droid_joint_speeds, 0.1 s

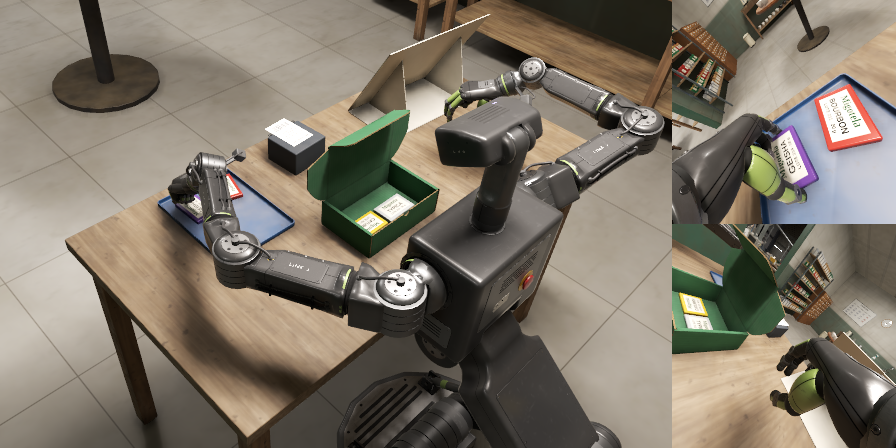R joints 52 111 -49 107 147 -50 -56, 378 -422 959, 26 20 -94, 72 61 33, 30, tips 15 24 125, 24 69 125, 6 70 125, -10 40 67, -21 39 60. L joints 87 29 -88 59 66 -58 38, 695 215 816, 0 -1 -100, -100 -3 0, 62, tips 16 6 124, 15 -100 125, 6 -43 68, -9 -40 60, -21 -40 54. Torso joints 269. Base. Camera -378 849 1921, 49 -53 -69, -70 -71 5

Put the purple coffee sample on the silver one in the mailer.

[-0.03, 0.02, 0.04, -0.01, 0.04, -0.01, -0.01, 0.69, 0.000, 0.000, 0.000, 0.000, 0.000, 0.000, 0.000, 0.000, 0.000, 0.000, 0.000, 0.000, 0.000, 0.000, 0.000, 0.31, 0.01, -0.04, 0.04, 0.20, -0.23, -0.06, 0.50, 0.000, 0.000, 0.000, 0.000, 0.000, 0.000, 0.000, 0.000, -0.015, 0.000, 0.000, 0.000, -0.002, -0.006, -0.010, -0.009, 0.000, 0.000, 0.00]
